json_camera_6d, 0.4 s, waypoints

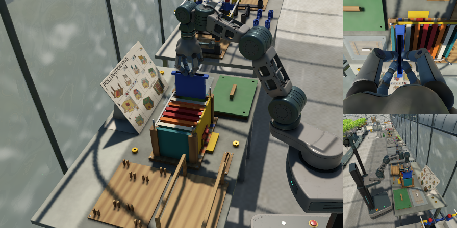R 78 -185 1464, 7 78 63, -90 32 -30, 19, tips 0 -19 157, 19 0 158, 0 19 158, -19 0 158. Base. Camera 1061, -7 -78 -62
{"arm": {"position": [0.078, -0.185, 1.464], "rotation": [0.435, 0.541, -0.720, -0.898, 0.321, -0.302], "gripper": 0.019, "thumb": [0.000, -0.019, 0.157], "index": [0.019, 0.000, 0.158], "middle": [0.000, 0.019, 0.158], "ring": [-0.019, 0.000, 0.158]}, "base": [0.000, 0.000, 0.000]}

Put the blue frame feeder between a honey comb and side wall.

{"arm": {"position": [0.082, -0.129, 1.508], "rotation": [0.435, 0.541, -0.720, -0.898, 0.320, -0.302], "gripper": 0.004, "thumb": [0.000, 0.011, 0.138], "index": [-0.023, 0.000, 0.125], "middle": [0.000, -0.025, 0.124], "ring": [0.024, 0.000, 0.125]}, "base": [0.000, 0.000, 0.000]}
